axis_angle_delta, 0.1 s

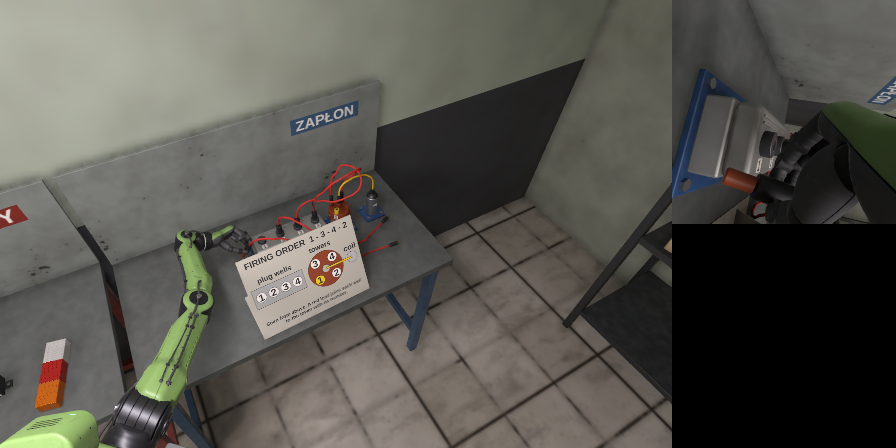R 132 -837 129, -85 -2 -53, 0 -100 5, 16, tips 14 29 124, 23 58 125, 7 62 125, -10 43 56. Base. Camera -439 25 1348, 17 -64 -75, -97 -25 -1

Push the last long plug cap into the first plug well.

position: -0.5 -1.8 2.9; rotation: -0.41 0.66 0.63 7.3; gripper: 0.1; thumb: 0.4 3.0 -1.1; index: -0.2 -1.5 -0.6; middle: -0.1 -1.6 -0.8; ring: 0.0 0.0 0.0
